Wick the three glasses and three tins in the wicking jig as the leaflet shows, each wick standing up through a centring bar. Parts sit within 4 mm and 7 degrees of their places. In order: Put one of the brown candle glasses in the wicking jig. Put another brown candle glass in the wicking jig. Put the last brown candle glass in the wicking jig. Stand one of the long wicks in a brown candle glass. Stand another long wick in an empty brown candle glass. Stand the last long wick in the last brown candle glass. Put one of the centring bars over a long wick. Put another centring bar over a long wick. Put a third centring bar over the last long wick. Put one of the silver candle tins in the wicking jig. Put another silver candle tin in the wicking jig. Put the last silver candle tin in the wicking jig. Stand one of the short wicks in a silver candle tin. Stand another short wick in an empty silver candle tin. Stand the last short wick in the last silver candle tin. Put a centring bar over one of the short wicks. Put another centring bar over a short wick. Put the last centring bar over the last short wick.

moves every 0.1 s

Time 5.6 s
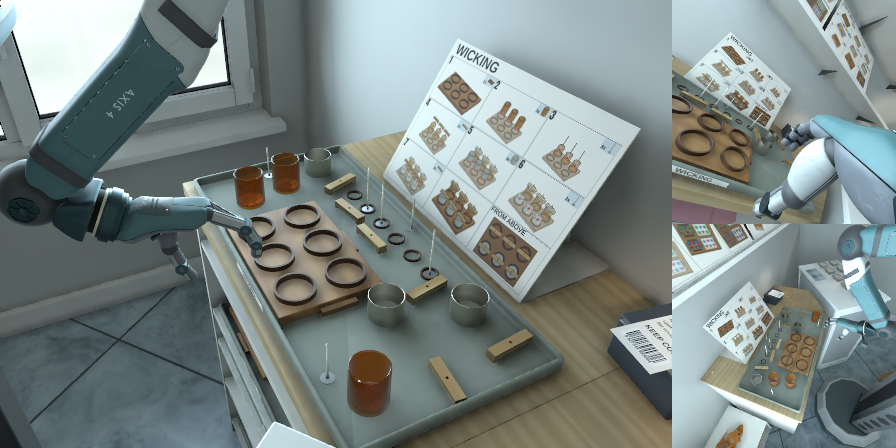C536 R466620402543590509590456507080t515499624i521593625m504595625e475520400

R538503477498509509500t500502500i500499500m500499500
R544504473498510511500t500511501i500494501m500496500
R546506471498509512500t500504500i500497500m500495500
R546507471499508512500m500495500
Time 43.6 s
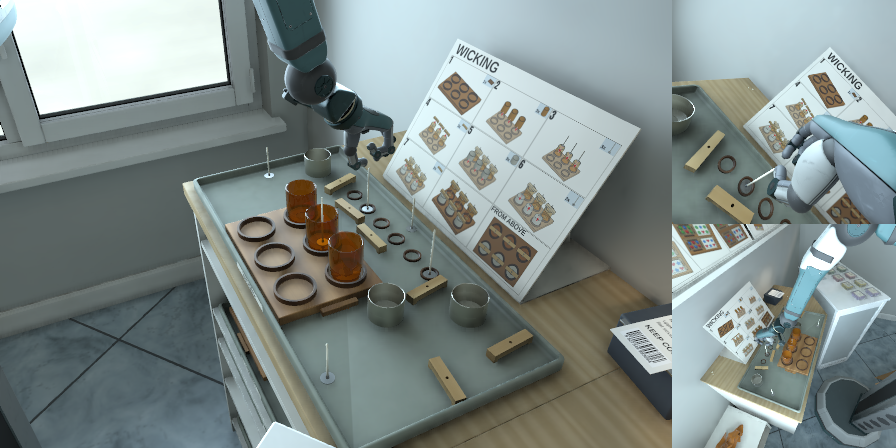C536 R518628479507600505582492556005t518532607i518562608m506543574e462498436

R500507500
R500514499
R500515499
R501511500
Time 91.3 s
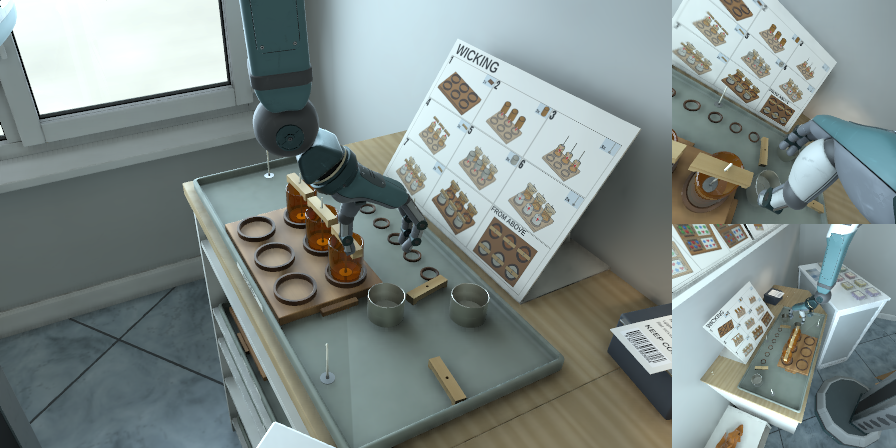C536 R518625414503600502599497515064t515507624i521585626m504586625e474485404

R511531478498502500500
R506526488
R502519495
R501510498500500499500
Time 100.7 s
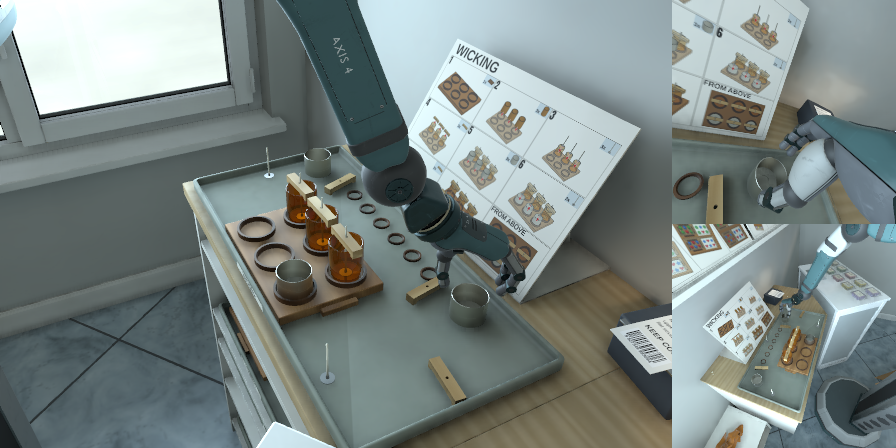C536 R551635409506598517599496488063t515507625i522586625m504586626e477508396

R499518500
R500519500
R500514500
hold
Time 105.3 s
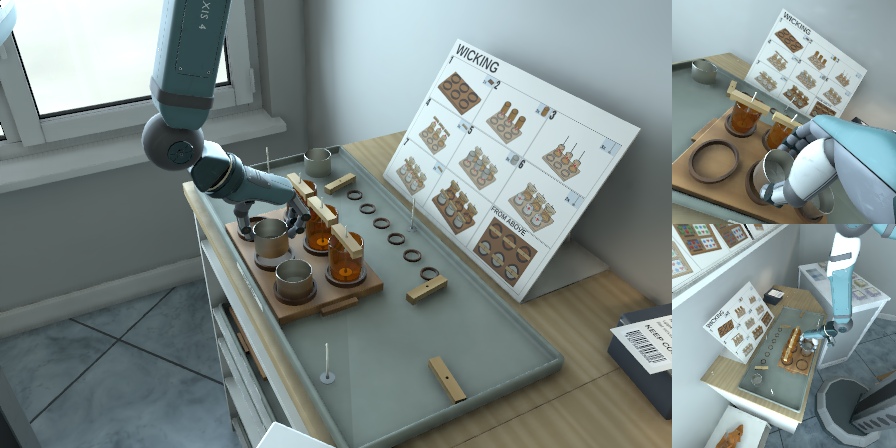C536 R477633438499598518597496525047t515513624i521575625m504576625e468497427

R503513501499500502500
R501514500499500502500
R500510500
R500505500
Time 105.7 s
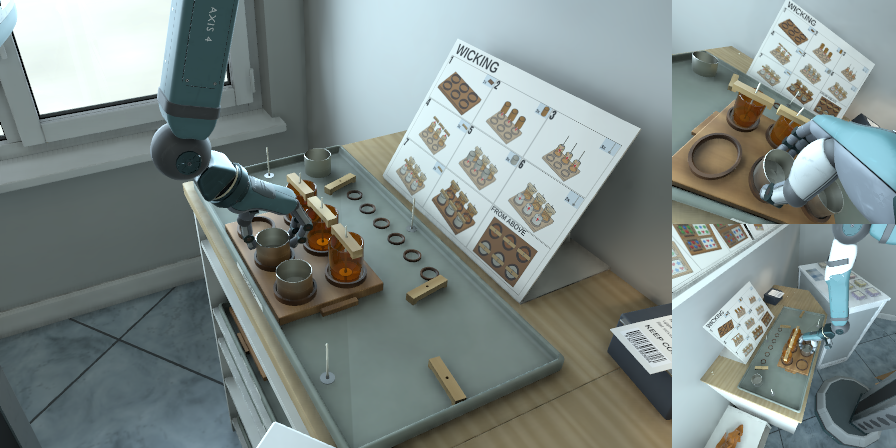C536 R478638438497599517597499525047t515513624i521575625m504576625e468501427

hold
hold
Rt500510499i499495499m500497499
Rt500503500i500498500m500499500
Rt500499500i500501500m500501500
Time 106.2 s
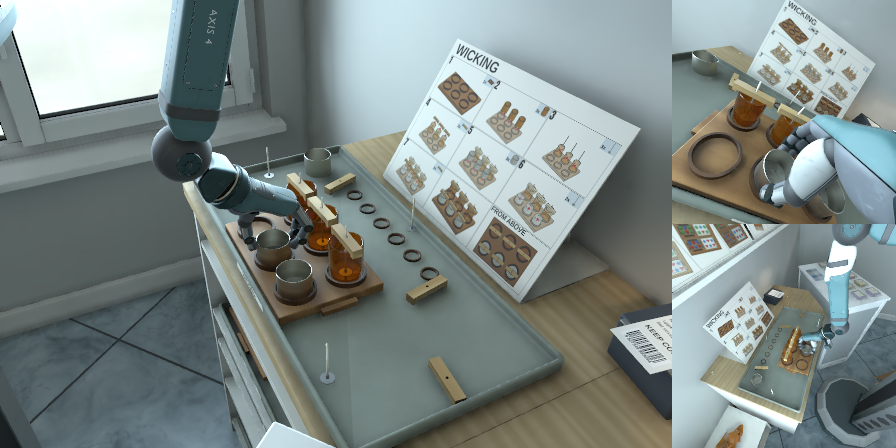C536 R478639438497599517597499525049t515513625i521576625m504577625e468501427

Rt500497500i500503500m500503500
Rt500495500i500505500m500505500
Rt500493500i500509500m500509500
Rt500497500
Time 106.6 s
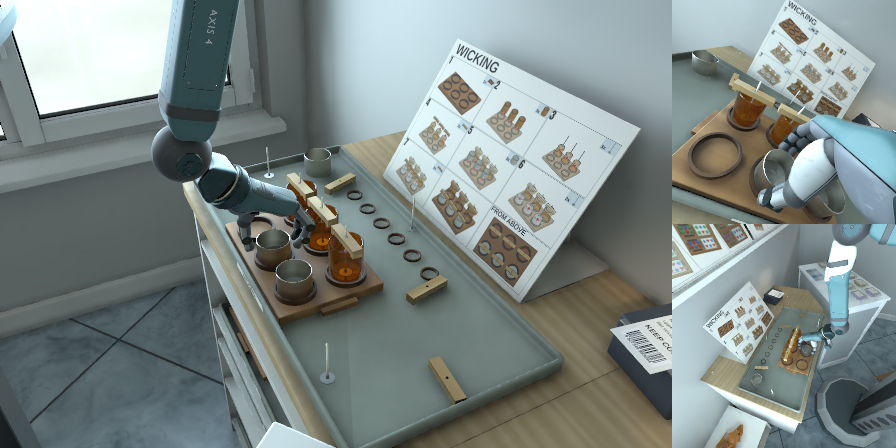C536 R478639438497599517597499525062t515507625i521583625m504584625e468501427

Rm500504500
Rt500501500
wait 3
R500497500
R500487500
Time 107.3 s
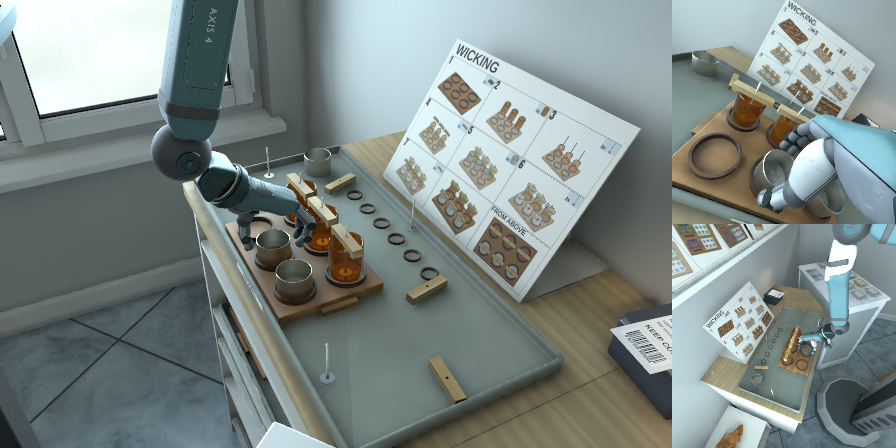C536 R478638438497599516597499525064t515507625i521586625m504586625e468501427

R500474501
R502463510499496499500
R504459522498491499500
R507466535496487498500
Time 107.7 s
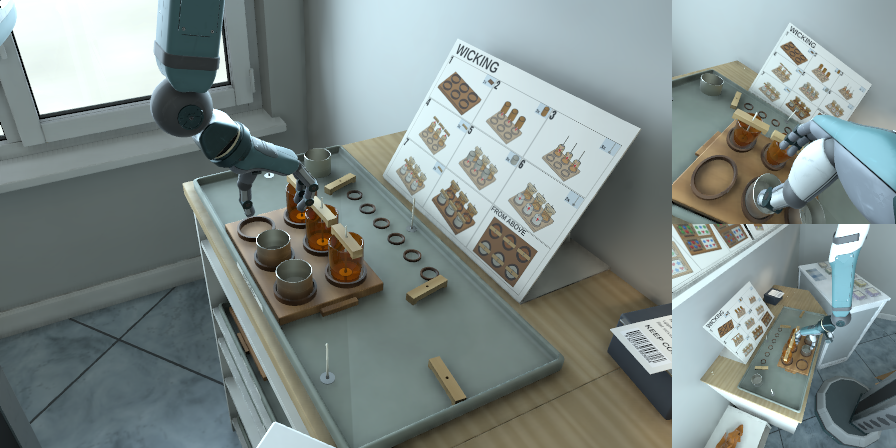C536 R479622444497599514594498533064t515507625i521586625m504586625e465486428

R508477545495484497500
R509487551495482496500
R509492553495482496500
R509496555495482496500
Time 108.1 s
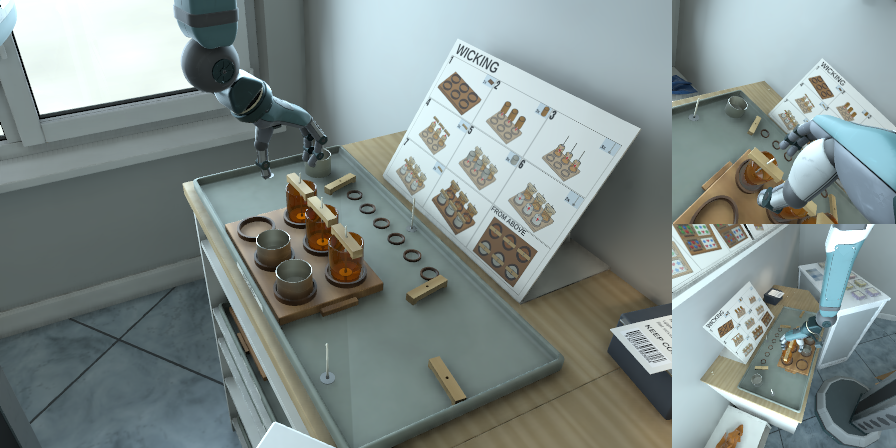C536 R483617465500600506582497557064t515507625i521586625m504586625e457478437

R509498556495482495500
R509499556496483495500
R508500557496484495500
R508503557496484494500
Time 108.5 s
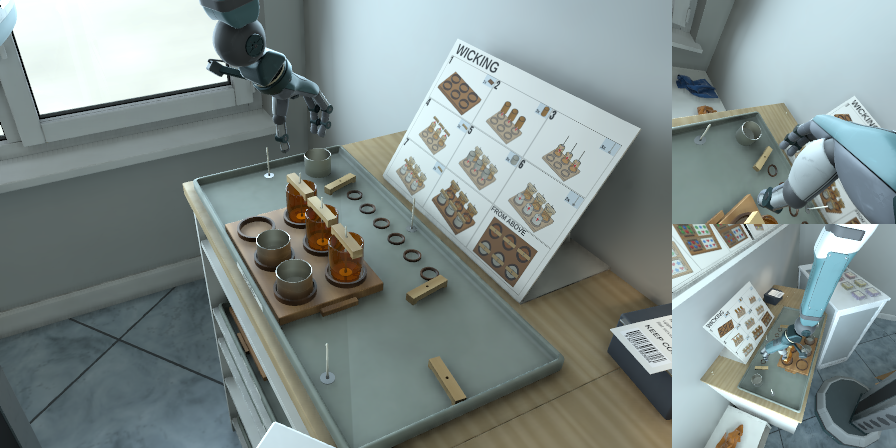C536 R488617489507600499565496576064t515507625i521586625m504586625e451481445

R508507555496484494500
R508514553496486495500
R508521548497488495500
R505528536498491496500
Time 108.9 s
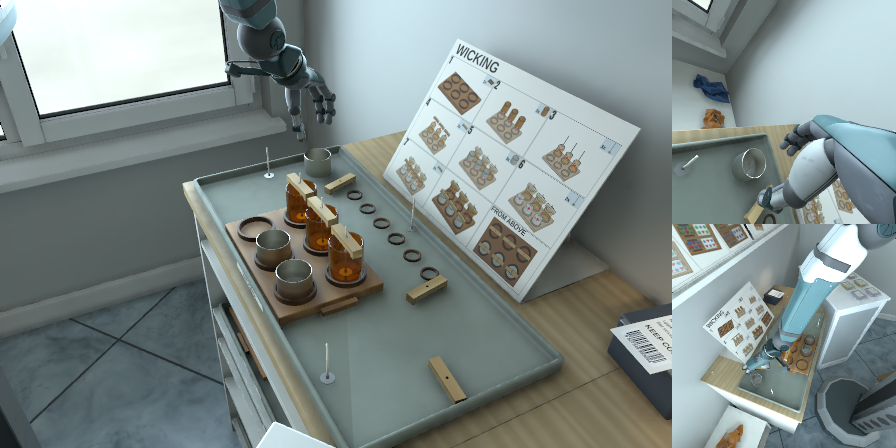C536 R492624510515599495548497587064t515507625i521586625m504586625e447493452

R503532524499494497500
R501528512500497498500
R500520504
R500511500
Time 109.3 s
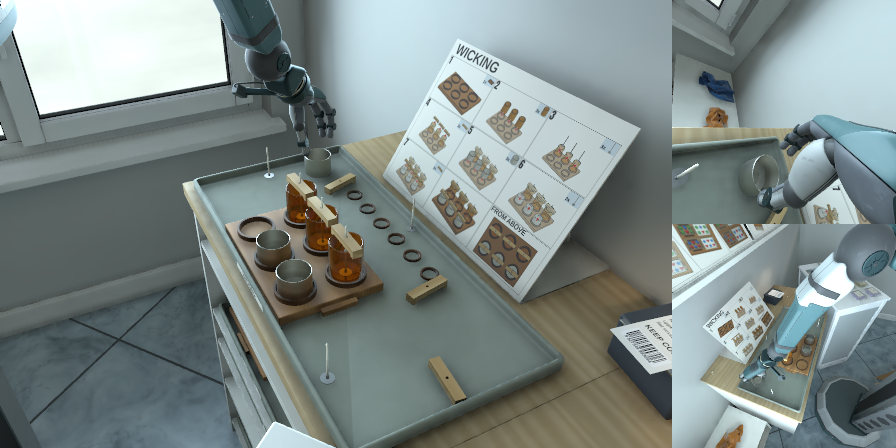C536 R492635514517598495545497589064t515507625i521586625m504586625e446507454

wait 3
R500500500
hold
hold
R500509499
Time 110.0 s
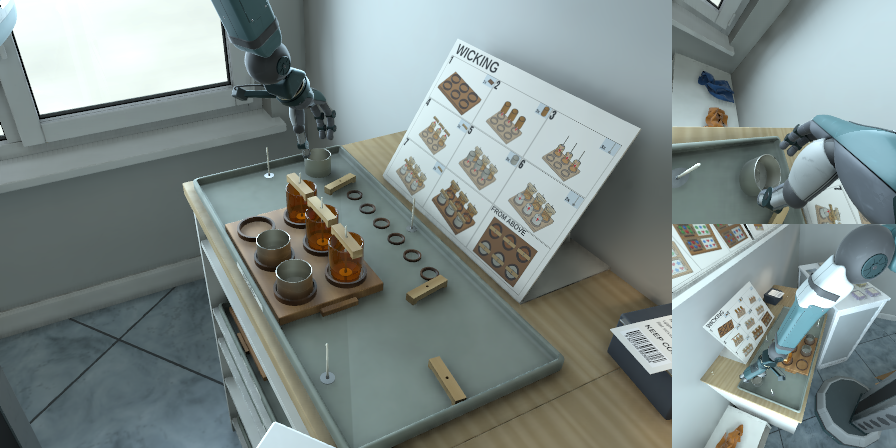C536 R492635514517598495545496589064t515507625i521586625m504586625e446508454

R500518499
R500519499
R500514499
R500507499
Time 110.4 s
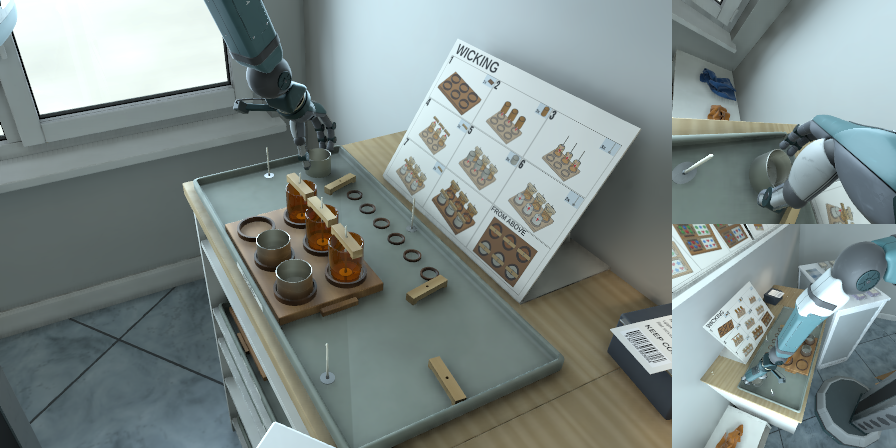C536 R492642514517598495545497589064t515507625i521586625m504586625e445515454

hold
hold
Rt500504500i500495500m501495500
hold
Rt500504500i500495500m500495500
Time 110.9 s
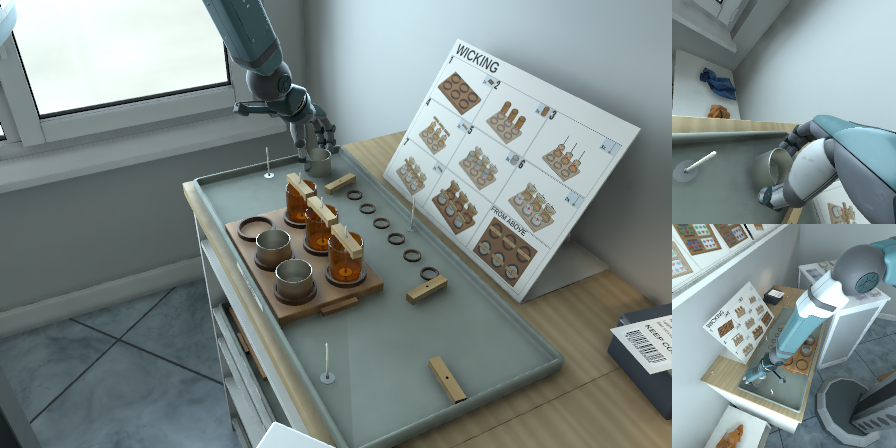C536 R492643514517598495545496589057t515510625i521582625m504582625e445516454

Rt500504500i500495500m500495500
Rt500504500i500495500m500495500
Rt500504500i500495500m500495500
Rt500499500i500495500m500499500
Rt500503500i500499500
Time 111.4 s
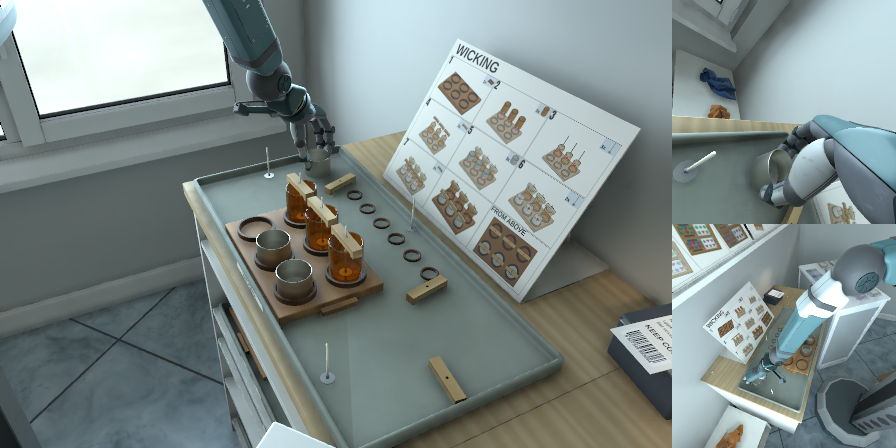C536 R492643514517598495545496589050t515511625i521576625m504577626e445516454

Rt500509499i500497499m500498499
Rt501514498i499495499m500496499
R500498500i499494499
R500487499t501512499i500491499m500494499
R499474498
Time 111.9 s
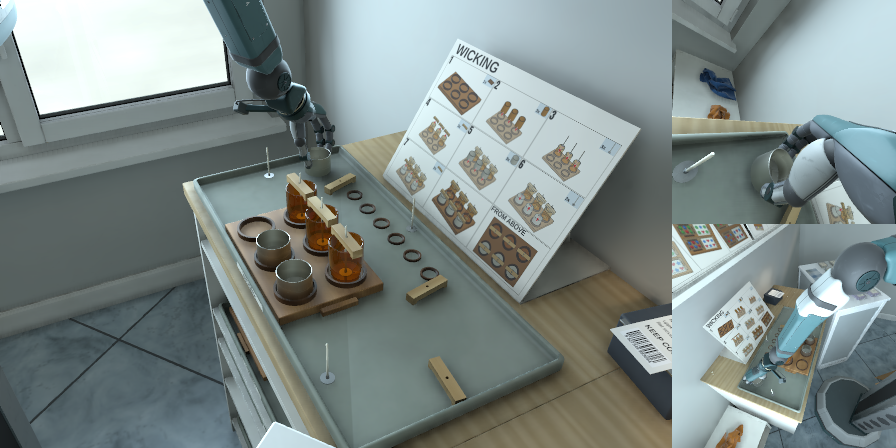C536 R492641514517598495545496589047t515514624i521576625m504577625e446513454

R496462492t500512499
R493456485
R489457474500501500500
R485464465499502500500
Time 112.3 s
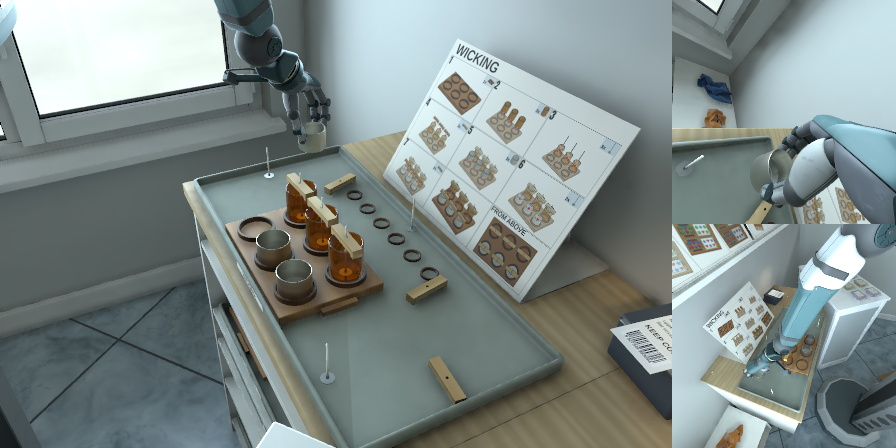C536 R489624508518598496546496589047t515514624i522575625m504576625e446493453

R482475457499503501500
R480485452499503501500
R479493450499503500500
R478498449500504500500
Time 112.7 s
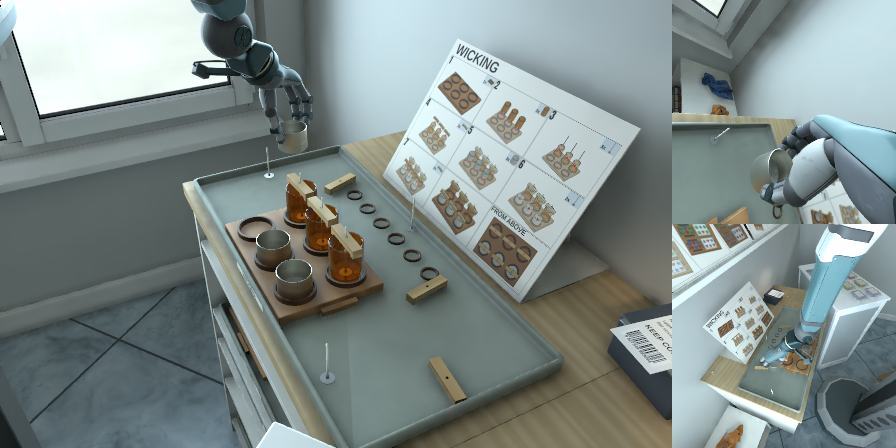C536 R481616489517598495549496587047t515514624i522575625m504576625e447479449

R478503449500504501500
R479508449499504501500
R480516452499504500500
R482523457500505500500
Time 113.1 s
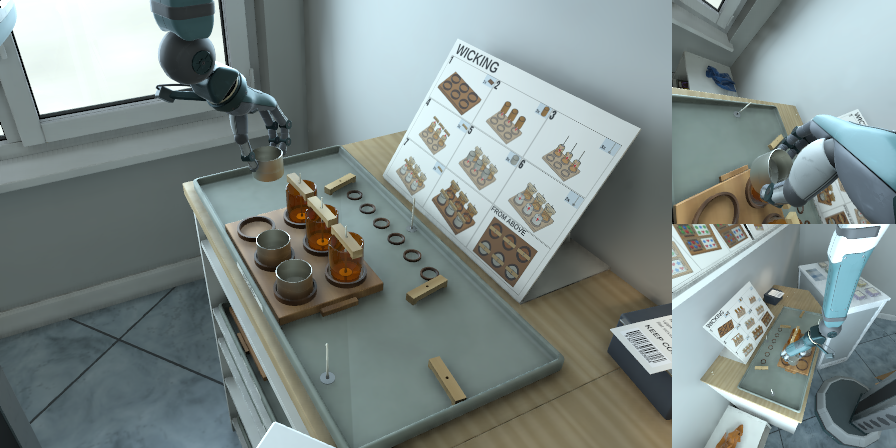C536 R472619468517598494555496584047t515514624i522575625m504576625e450479445

R486529467
R491531478499502500500
R496526488
R499519495500501500500
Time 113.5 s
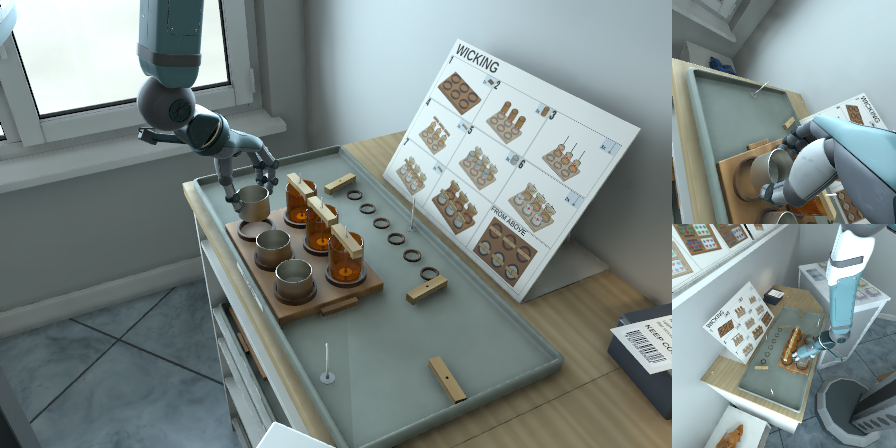C536 R467631458517598493558496582047t515514624i522575625m504576625e455492445

R500510498
hold
hold
hold
hold
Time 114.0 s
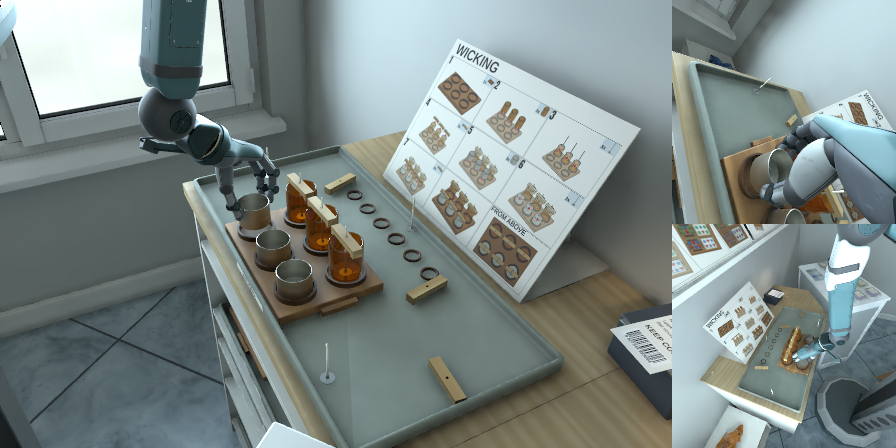C536 R467633457516598493558496581047t515514624i522575625m504576625e455495445

R501506501500501501500
R501512502
R501513501
R500511500
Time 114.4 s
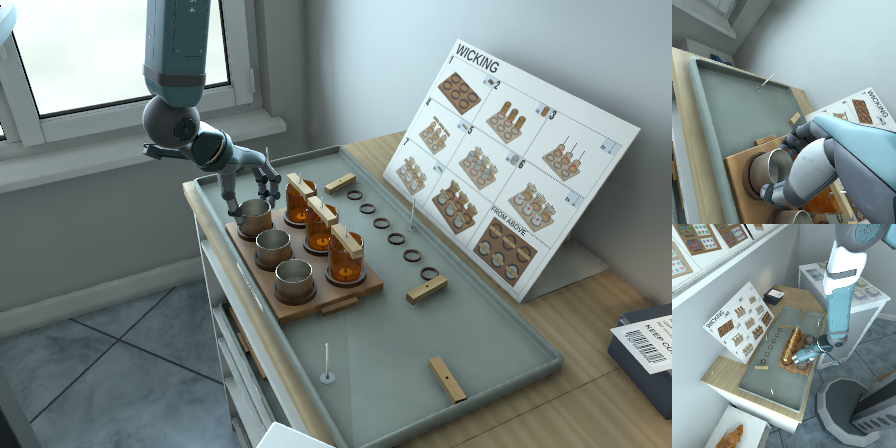C536 R468637458515599493559497581047t515514624i522575625m504576625e455498445

hold
hold
hold
Rt501510499i499495499m500497499
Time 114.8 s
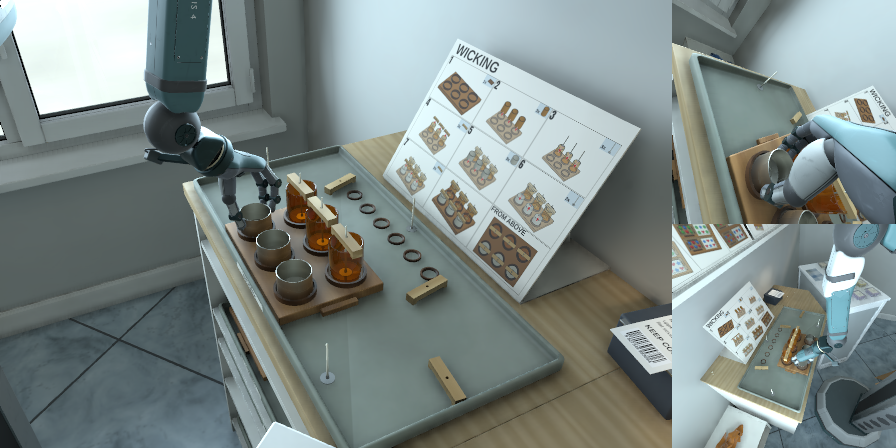C536 R468639458515599493559497581047t515513624i522575625m504576625e455500445

Rt500503500i500498500m500499500
Rt500499500i500501500m500501500
Rt500497500i500503500m500503500
Rt500495500i500505500m500505500
Rt500493500i500509500m500508500
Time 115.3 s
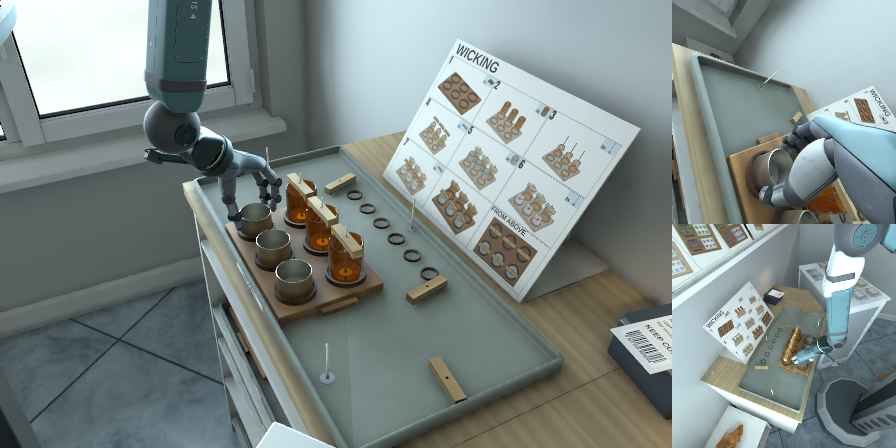C536 R468639458515599493559497581054t515510625i522579625m504580625e455500445

Rt500497500
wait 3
Rt500501500
hold
R500499500
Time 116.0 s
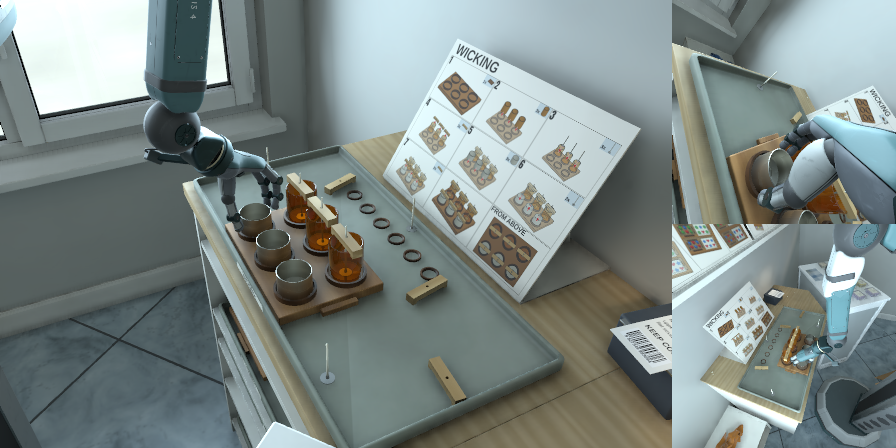C536 R468639458515599493559497581063t515508625i522586625m504586625e455500445

R500493500
R500488500
R500488500
R500491500
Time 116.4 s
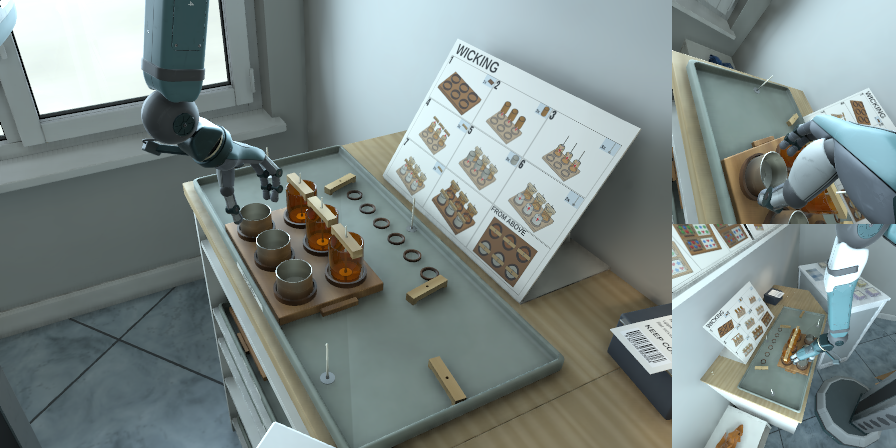C536 R467634458515599493559497581063t515508625i522586625m504586625e455496445

R500495500
hold
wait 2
Rt500499500i499501500m500499500
Rt500495501i498506501m500488496
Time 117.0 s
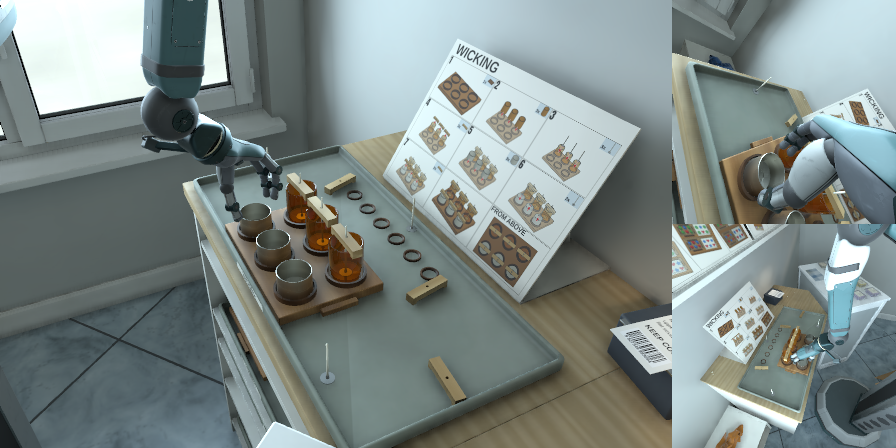C536 R468634458515599493559497581064t515507625i521587625m504585625e455495445

Rt500488500i496512500m501467479
Rt500484499i495513499m502462461
Rt500486498i496512498m502474460
Ri498508498
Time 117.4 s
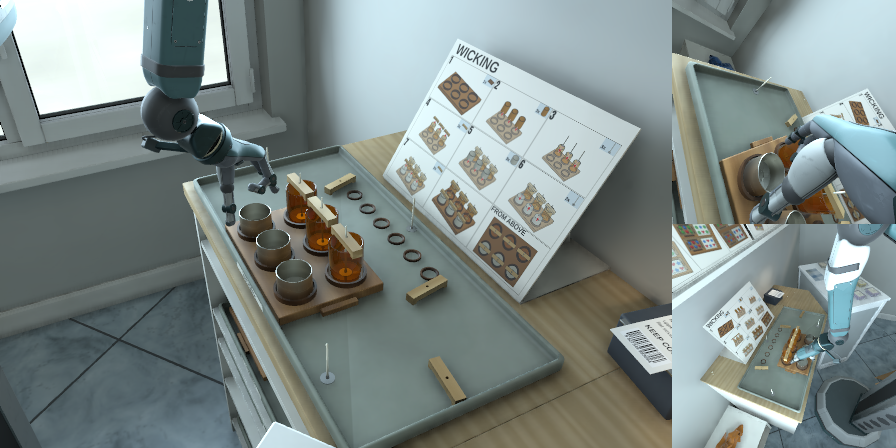C536 R468634458515599493559497581070t515490624i516604624m506544583e455495445

hold
Rm500500495
Rm500501496
R500497500t500511501i499487501
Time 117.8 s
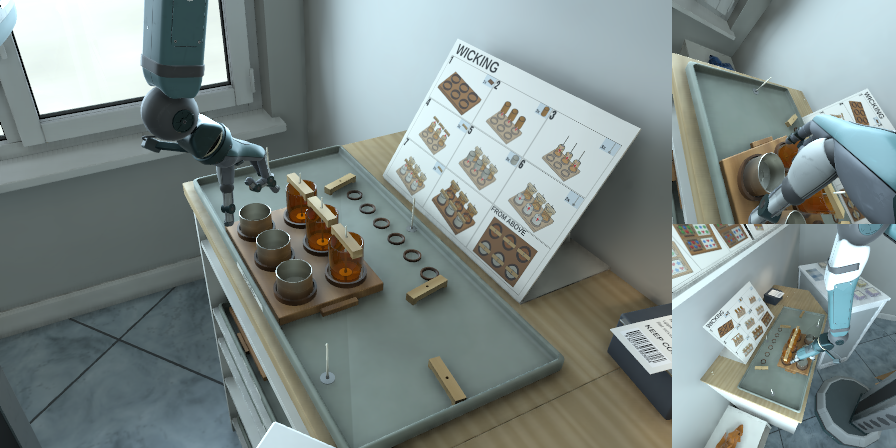C536 R468634458515599493559497581070t515488623i516603624m506544576e455495445

R500493501
R500490503501500500500t500512500i500488497
R500488506t500510496i500490489
R501488511501499501500t500512489i501488483
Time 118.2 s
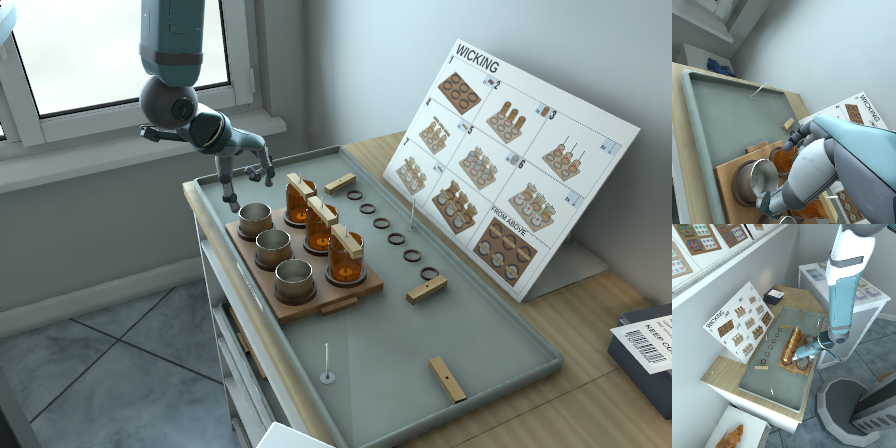C536 R468629460515599494559496581043t515506622i515583618m506544575e454491445

R500490516501499501500t501512483i501490486
R501493520502499501500t501510487i501491493
R501496523502499501500t501512492i501491498
R501498524502498501500t501510498i502488500
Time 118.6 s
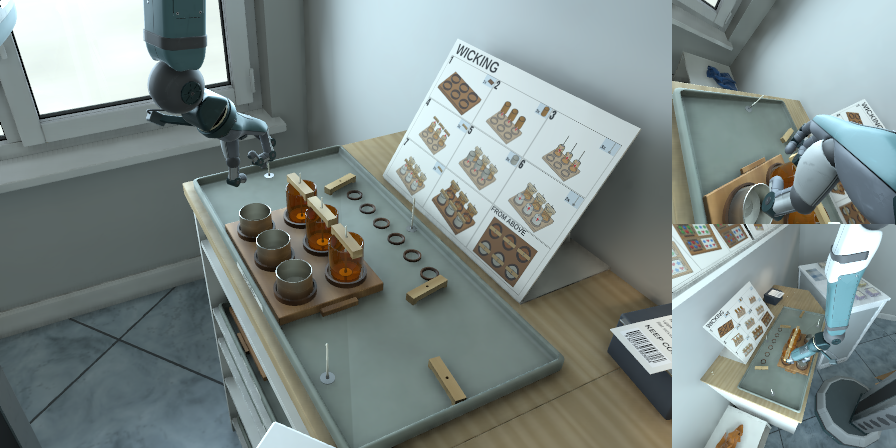C536 R468627469514599496557495582021t516521607i517570608m506544575e451487447

R500499524502498501500t501511499i501493500
R500499524502499502500i501495500
R500500524502499502500t501505500i500497500
R501500524502499501500t500499500i500499500
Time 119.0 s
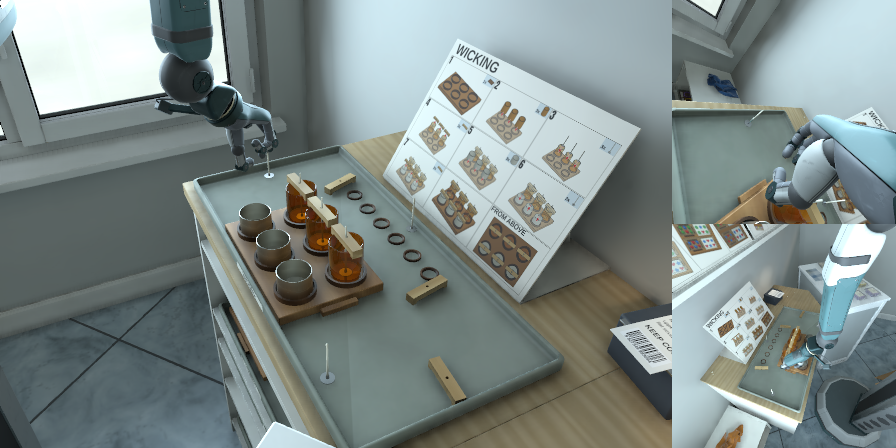C536 R468627479512599499556494583009t518530607i518563608m506544575e448487451

R501500524502499501500t499497499i500496499m500500498
R501499524502499502500t500502500i500499500m500500499
R500499524502500502500i500499500
R500500524502500502500t501504500m500500501
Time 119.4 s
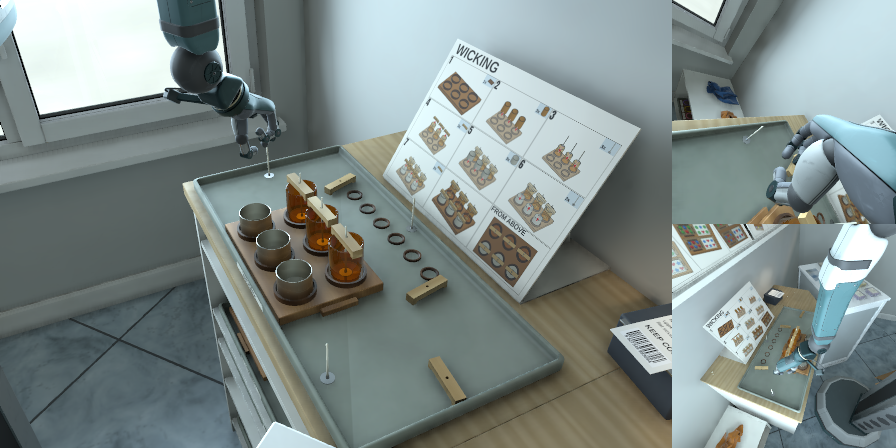C536 R469626488510600501555493583008t517530607i518562608m506544573e445488453

R500500524502500501500t500500499i500498499
R501500524502499501500t500501500i499500500
R500500524502499501500t500501499i500498499
R500500523502500501500t500501500i500501500
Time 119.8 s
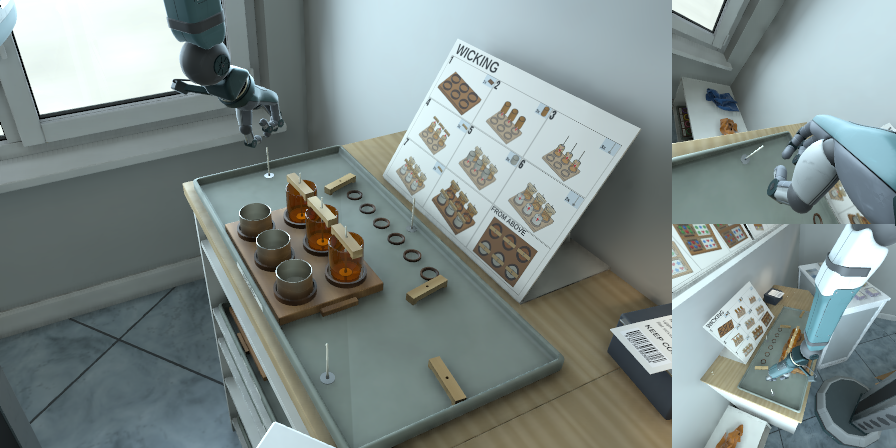C536 R469627499507600504555492583005t518532606i518561607m506544574e442490456

R500502522502500502500
R501504519
R501506516502500501500
R500508513
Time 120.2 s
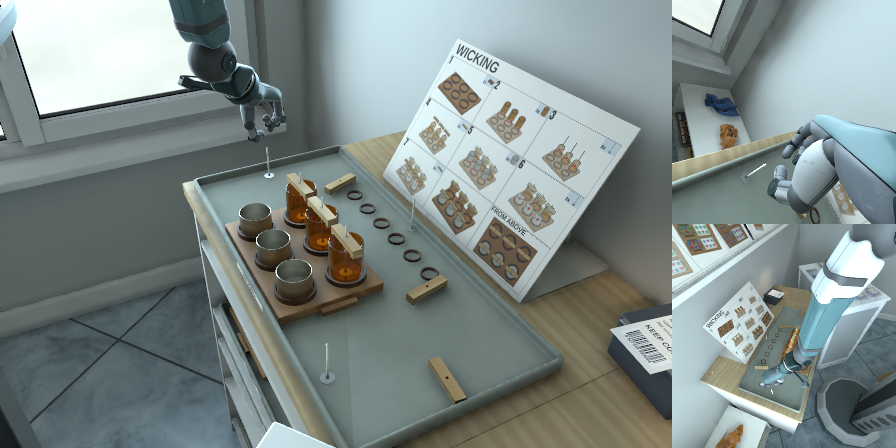C536 R469629507506600507555491583006t517532606i518562608m506544574e440493458

R500509510501500501500
R500510507
R500509504
R499508501
